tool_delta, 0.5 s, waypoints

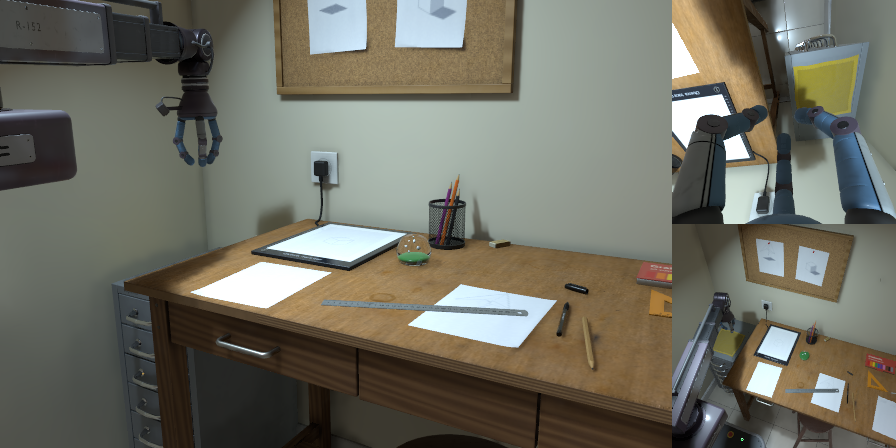R -310 165 1371, 0 100 -1, -33 1 94, 35, tips 0 -30 147, 20 11 147, -20 11 147. Camera 1112, 0 23 97, 100 2 0

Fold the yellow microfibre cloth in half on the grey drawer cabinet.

R527542500499501511480t500514496i487493494m513493494
